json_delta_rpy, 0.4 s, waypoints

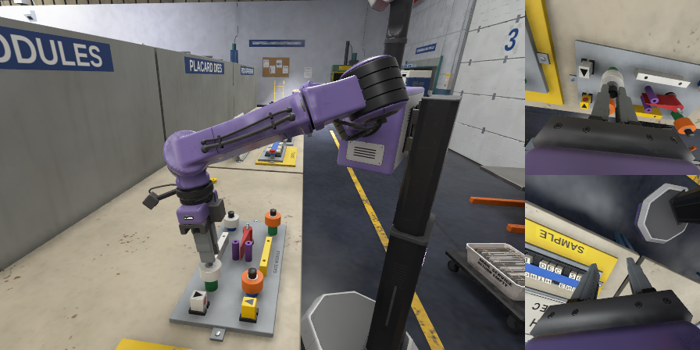R 459 -240 1032, 0 0 -100, -90 43 0, 50. L 188 671 961, -13 -7 -99, 47 -88 0, 16. Base. Camera -170 977 1307, 56 -75 -35, -80 -60 2

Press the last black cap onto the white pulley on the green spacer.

{"right": {"position": {"x": 0.1, "y": -0.1, "z": -0.1}}, "left": {"position": {"x": -0.4, "y": -0.4, "z": -17.9}, "grip": 0.00}}
